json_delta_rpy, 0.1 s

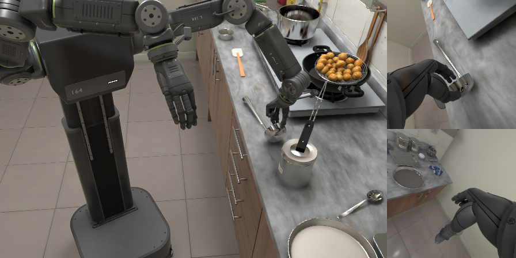R 543 87 844, 0 0 -100, 100 0 0, 81, tips 13 -10 103, 18 89 104, 3 90 105, -11 90 102, -24 88 86. L 400 554 513, 27 -12 -96, 94 -16 29, 28, tips 13 -19 104, 20 -60 105, 5 -59 105, -8 -33 55, -17 -32 50. Camera 1101 -202 1323, -66 38 -65, 49 87 1

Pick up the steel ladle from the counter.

{"left": {"position": {"x": 3.8, "y": -1.1, "z": -3.6}}}
